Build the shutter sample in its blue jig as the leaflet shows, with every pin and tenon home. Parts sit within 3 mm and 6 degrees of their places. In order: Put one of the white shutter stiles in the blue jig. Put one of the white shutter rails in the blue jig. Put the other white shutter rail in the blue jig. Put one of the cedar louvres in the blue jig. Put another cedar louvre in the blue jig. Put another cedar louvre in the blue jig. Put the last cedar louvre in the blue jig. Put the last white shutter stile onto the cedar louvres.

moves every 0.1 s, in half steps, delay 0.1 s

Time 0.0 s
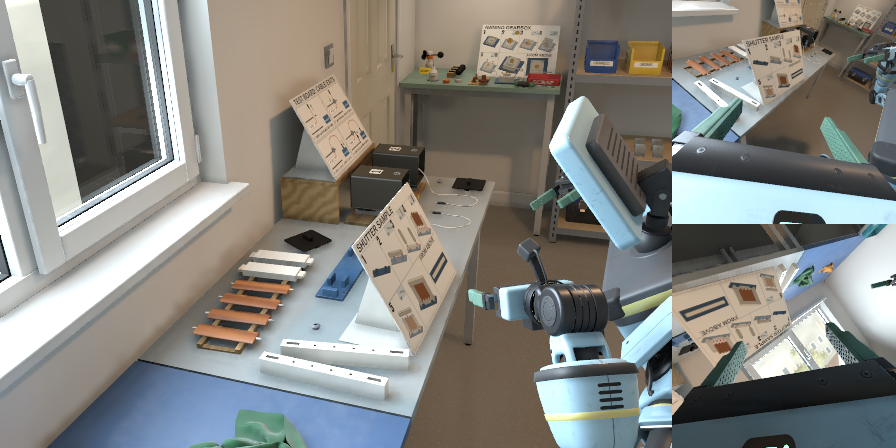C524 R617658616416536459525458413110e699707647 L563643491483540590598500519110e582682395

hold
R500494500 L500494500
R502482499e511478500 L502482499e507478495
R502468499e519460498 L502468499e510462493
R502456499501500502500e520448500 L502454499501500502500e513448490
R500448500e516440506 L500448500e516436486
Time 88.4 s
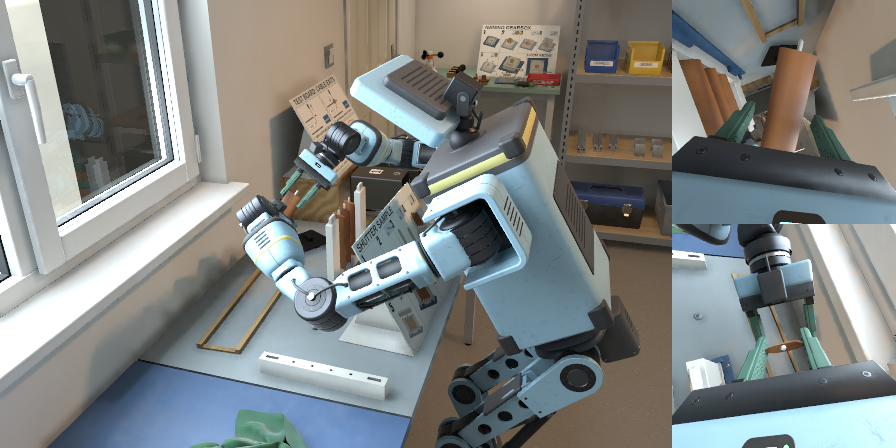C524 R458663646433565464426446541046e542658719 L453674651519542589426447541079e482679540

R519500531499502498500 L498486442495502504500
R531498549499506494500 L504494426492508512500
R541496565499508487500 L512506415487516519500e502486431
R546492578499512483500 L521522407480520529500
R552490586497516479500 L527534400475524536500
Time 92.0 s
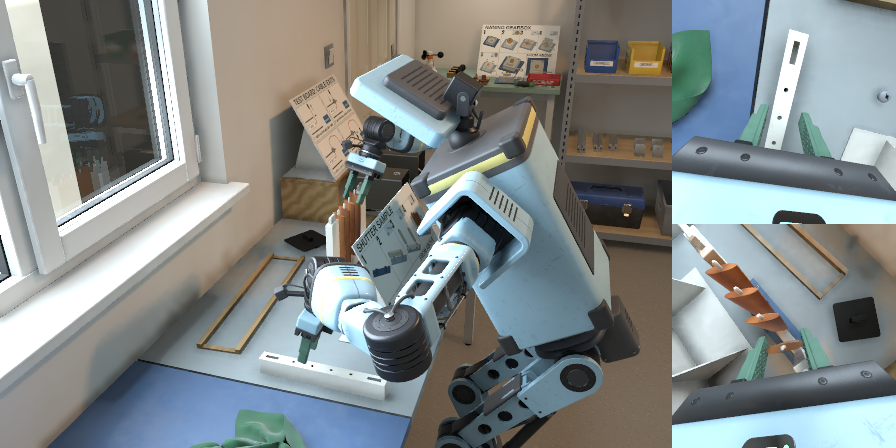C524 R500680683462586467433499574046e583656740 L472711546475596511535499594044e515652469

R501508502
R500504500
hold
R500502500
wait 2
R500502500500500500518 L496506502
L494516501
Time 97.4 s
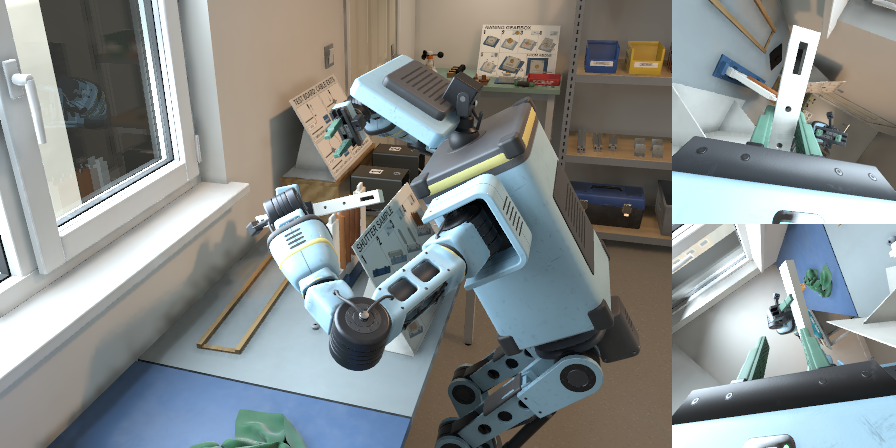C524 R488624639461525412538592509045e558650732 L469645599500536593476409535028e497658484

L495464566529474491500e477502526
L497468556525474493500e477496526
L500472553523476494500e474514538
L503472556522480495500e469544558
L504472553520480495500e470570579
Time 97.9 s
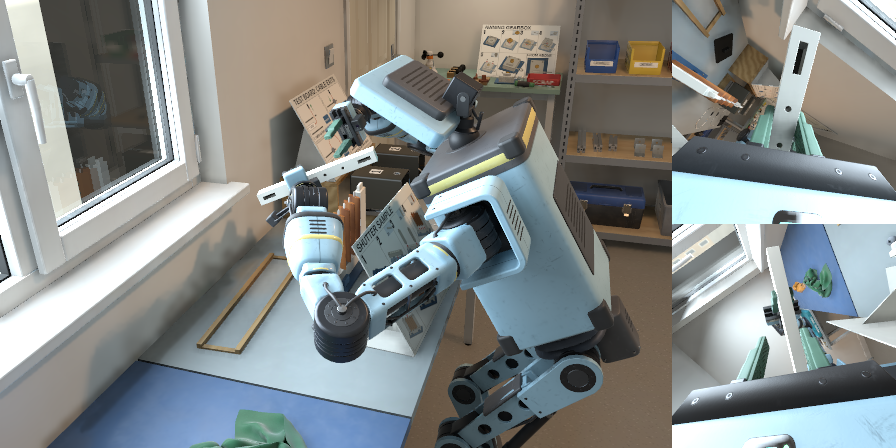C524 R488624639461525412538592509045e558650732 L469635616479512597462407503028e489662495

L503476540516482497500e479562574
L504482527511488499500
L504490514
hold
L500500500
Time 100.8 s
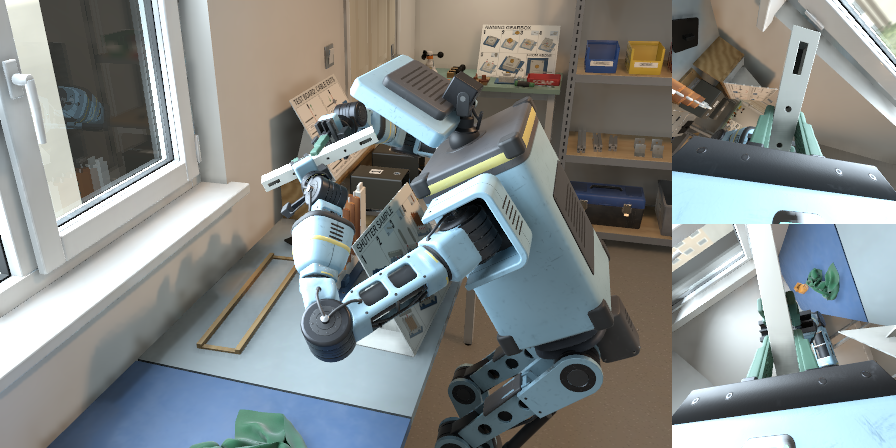C524 R479627622461525412537592510028e545648723 L469630624469502595461409489028e486671507

hold
hold
hold
hold
hold
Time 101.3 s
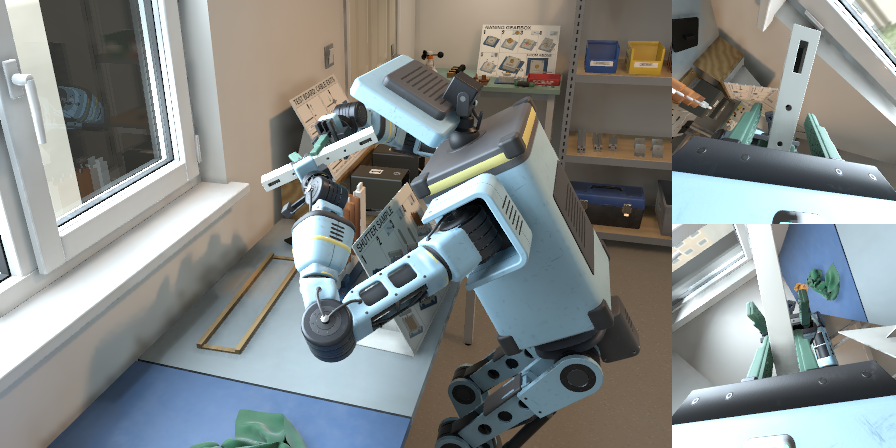C524 R478627622461525412537592510028e545648723 L470630624469502595461409489060e486671507

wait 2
L501500497
L502500490
L506498480
L510498465500502500500
R501500502501500502500 L507500457498508501500
R501504508502496505500 L494502459499516503500
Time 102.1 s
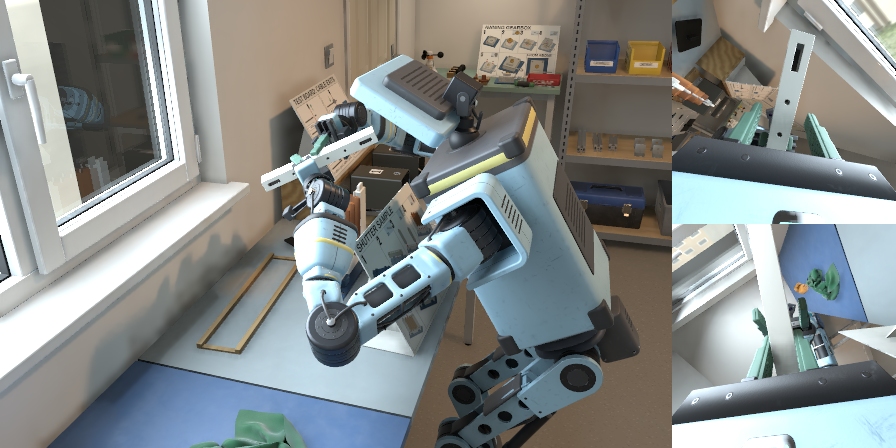C524 R479627622461525412537592510028e545648723 L471630617472502596461408491060e490668497

R504506514506492508500 L485500463500520504500e528442430
R506508517509492509500 L474498472500518504500e518454457
R506512519509490511500 L468494482502516504500e506488489
R506512519510488513500 L466494489502516504500e497520512
R506514519511488515500 L468496493500518504500e489536529
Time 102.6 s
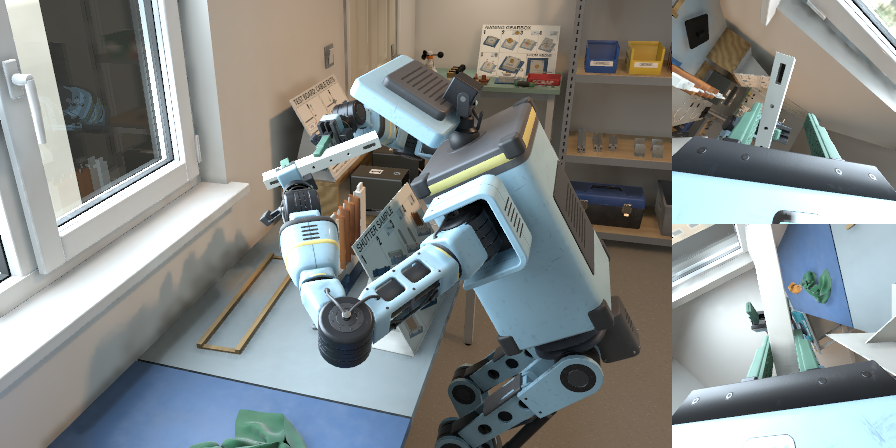C524 R480630626466529411526594521028e546651724 L464629610487501599464407496060e494662489

R511516524515484518500 L464494492499520503500e482544543
R519526537523476527500 L440486488497524503500e470542564
R525534550532468536500 L419480482497528503500
R527538554535462539500 L414474475496526502500
R528540551538460540500 L417472467496522500500
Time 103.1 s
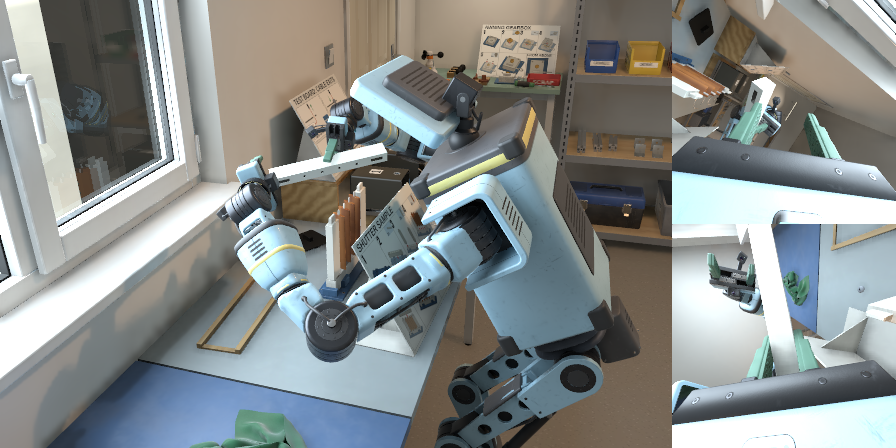C524 R486638637478543412492589546028e550654726 L446625606510503599467406506060e485668506

R525540550539460542500e510490508 L429474460495518498500
R522540549538460540500e511488510 L442482460497514497500
R521538550538460540500e510490508 L460488470497508499500
R516538550535460539500e510494508 L476496482
R512536551535460539500 L490498492
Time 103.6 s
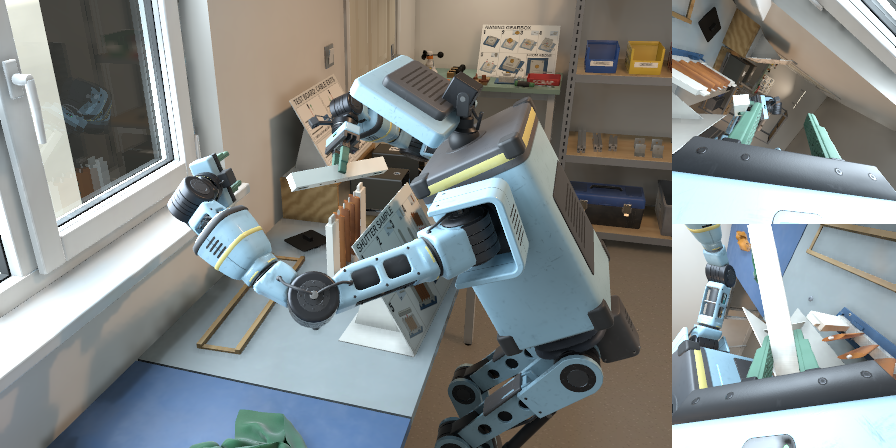C524 R492649651489567426442556559028e553652728 L432620597521506598467406513060e479659515

R511538552537460538500
R508536551536460541500
R506538548534462537500 L499500498
R507536539530466532500
R504532529523470527500
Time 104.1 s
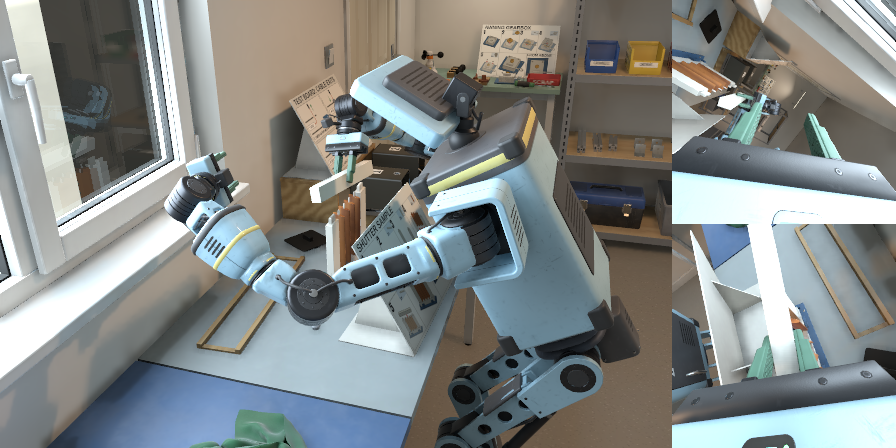C524 R494660664485584447410511543028e557652731 L431620597521506598467407513060e479659515

R502524519517480519500
R500514509509490511500
R499506503
R501502502500498500500
hold
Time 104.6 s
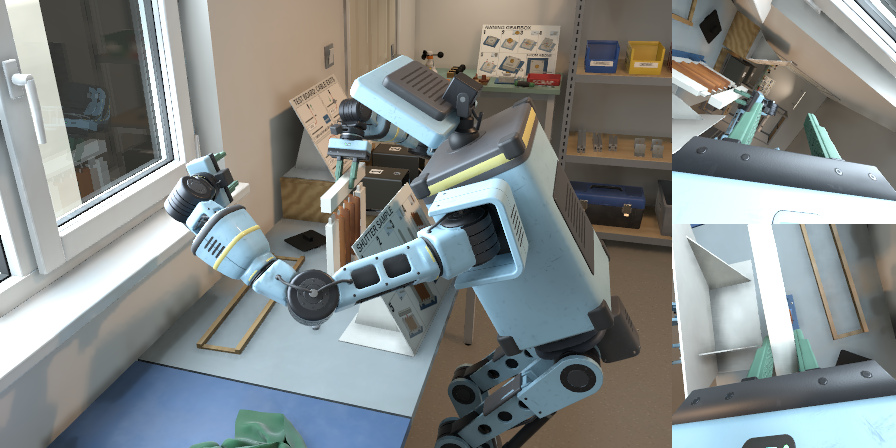C524 R494663667483586453406499533028e559653732 L431620597521506598467407513060e479659515

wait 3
R500498500
hold
R499496498
hold
R500500500
hold
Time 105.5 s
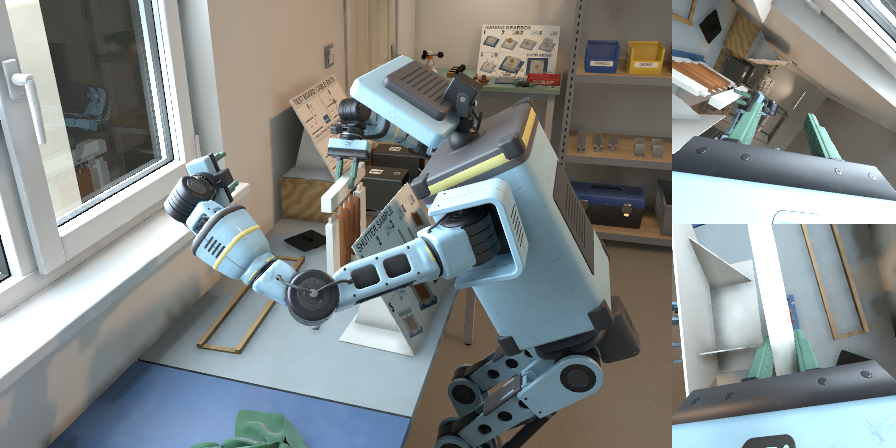C524 R494663667483586453406499533028e559653732 L431620597521506598467407513060e479659515

hold
R500502500
R502506499
R503508501
R503508501501502502500
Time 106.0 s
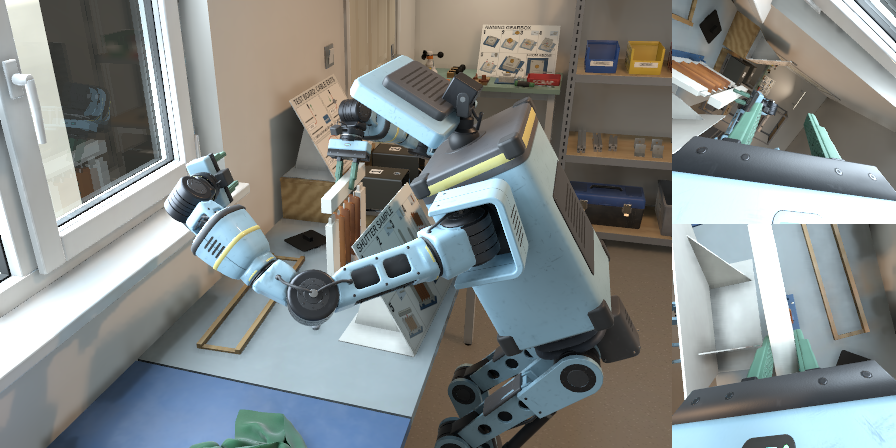C524 R494664667483586453406499533028e559654732 L431620597521506598467407513060e479659515

R503508501
R504508498
R502508499
R502510499502500499500
R503510501
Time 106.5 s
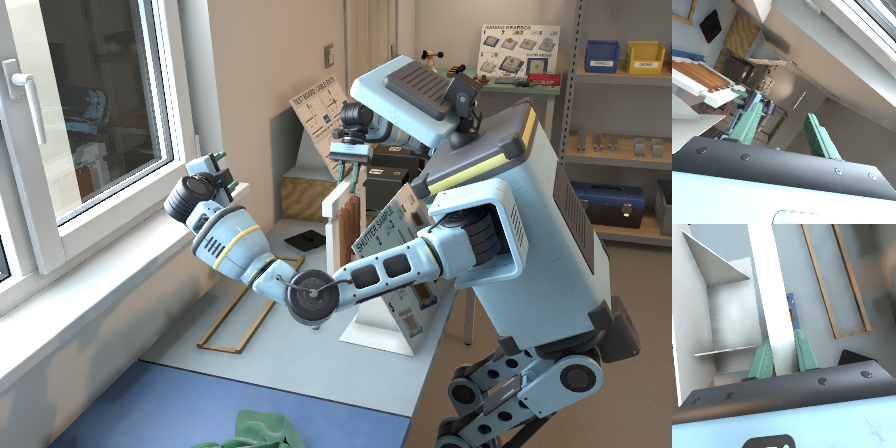C524 R495667667482587453406499534028e561655732 L431620597521506598467407513060e479659515

R500508500
R500508500
R500510500e506498504
R500510500
R500508500
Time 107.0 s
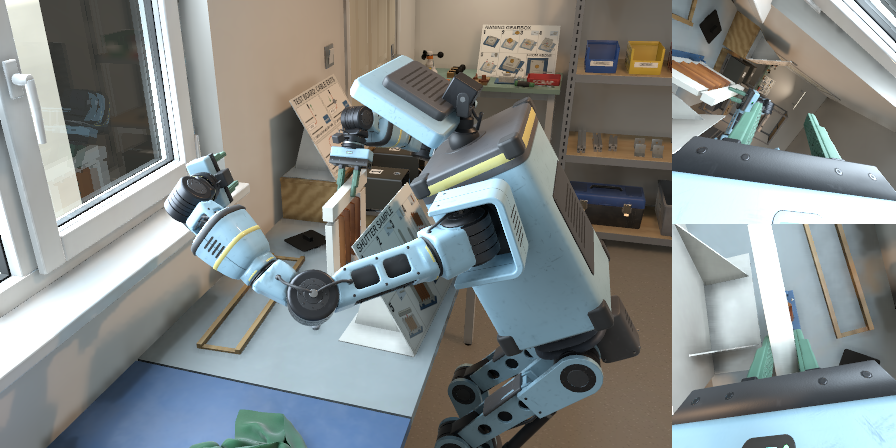C524 R495670667482587454406499534028e562656733 L431620597521506598467407513060e479659515

R500508500
R500508500
R500508500
R500508500
R500506500
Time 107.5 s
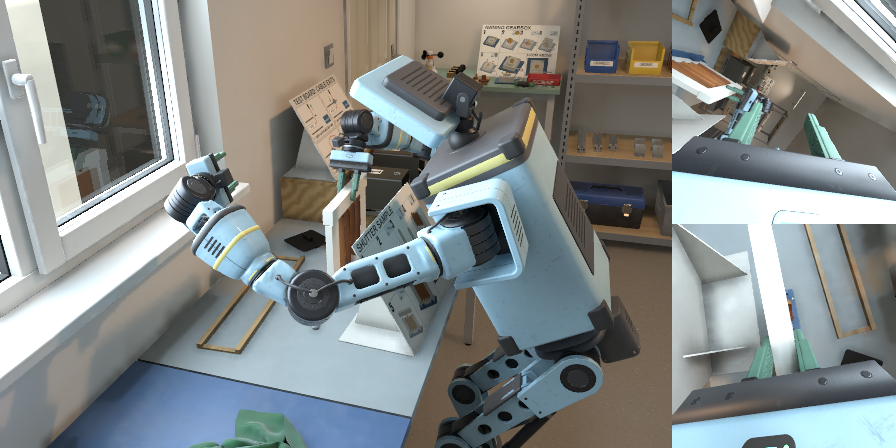C524 R495672667482587454406499534028e562657733 L431620597521506598467407513060e479659515

R501504502
hold
hold
R500504500500500500516
hold
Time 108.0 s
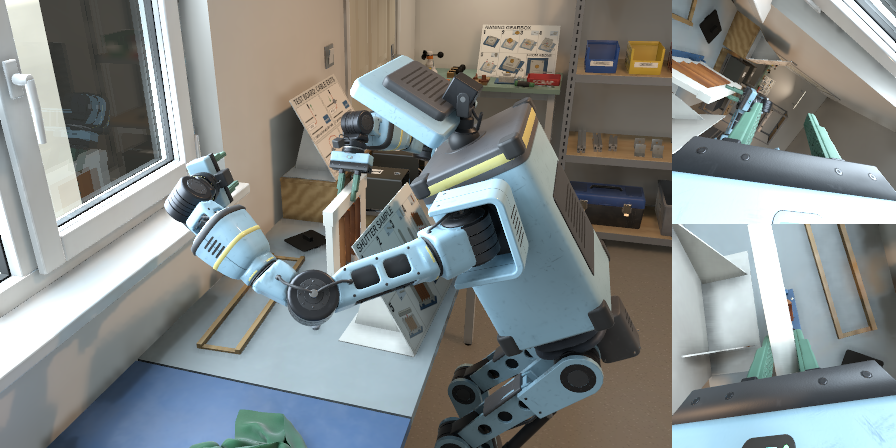C524 R495673667482587453406499534036e563657733 L431620597521506598467407513060e479659515

R500500500
hold
R501496502
R502492504
R501486506
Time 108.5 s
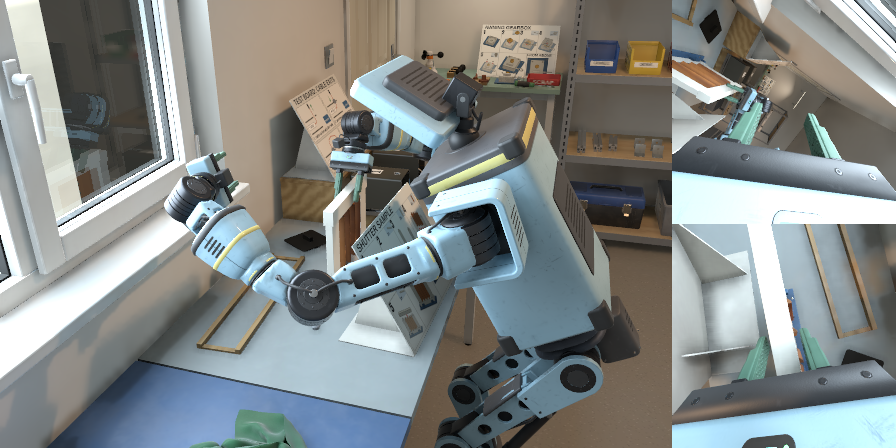C524 R495672668482587454406499534044e563657733 L431620597521506598467407513060e479659515

R503476512
R508466518
R516456526
R525448530
R535446534
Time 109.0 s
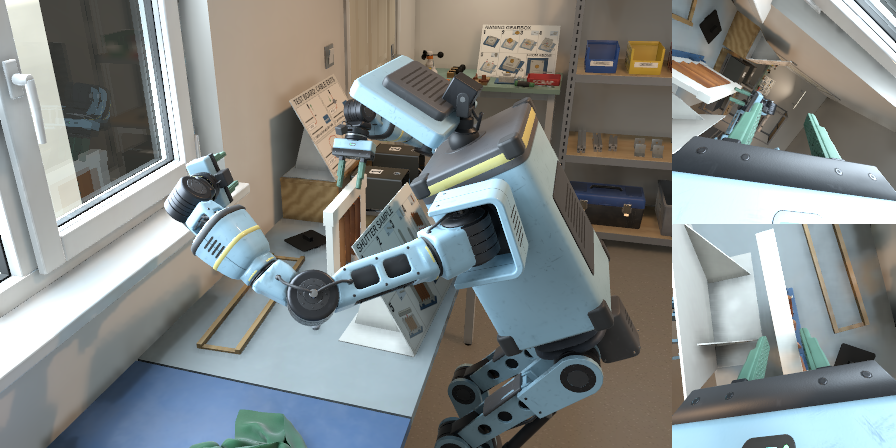C524 R499662673482587453406499534044e565652735 L431620597521506598467407513060e479659515

R547448536
R560454534
R566456534
R562462531
R553470524e550478513
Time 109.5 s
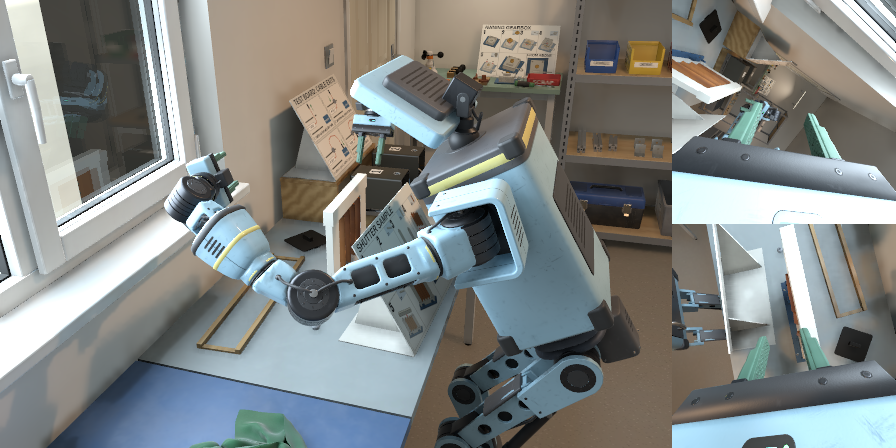C524 R515649682482587454406498534044e579646740 L431620597521506598467407513060e479659515

R539478517
R523486512
hold
R501498502
R500500500
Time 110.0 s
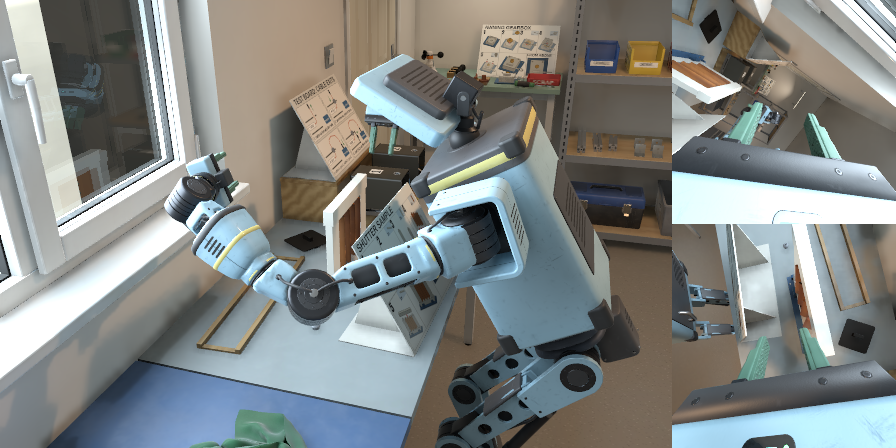C524 R521646685482587454406499534044e584644741 L431620597521506598467407513060e479658515

hold
hold
hold
hold
hold
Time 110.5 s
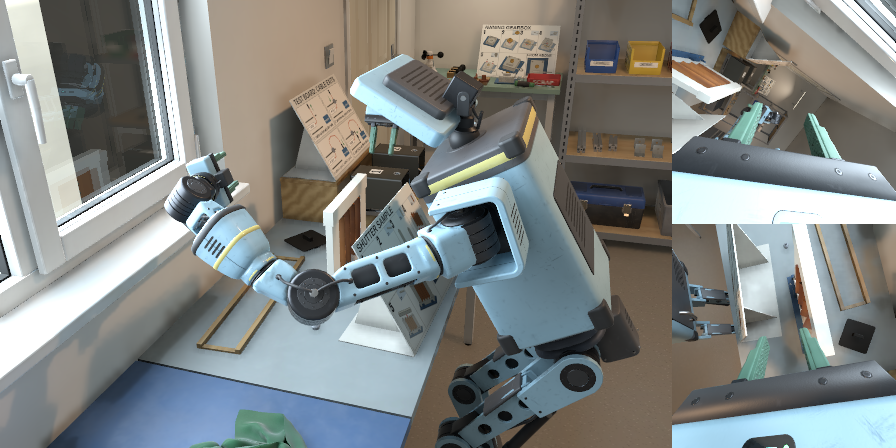C524 R521646685482587454406499534044e584644741 L431620597521506598467407513060e479658515

hold
hold
hold
hold
hold
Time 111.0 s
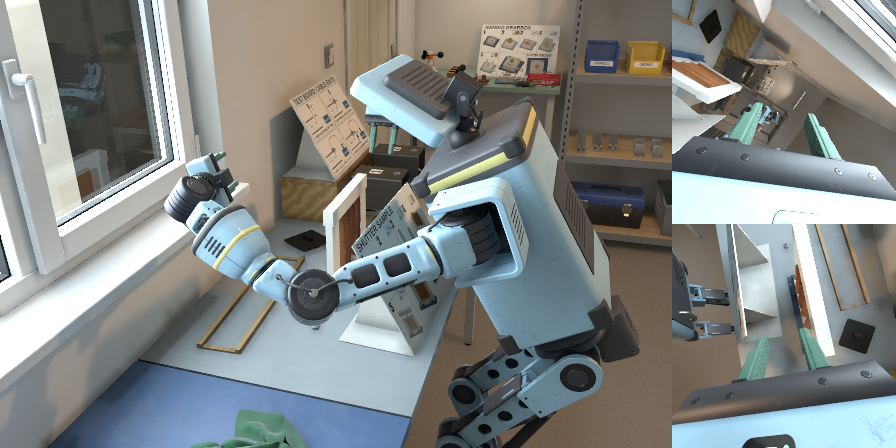C524 R521646685482587454406499534044e584644741 L431620597521506598467407513060e479658515

done
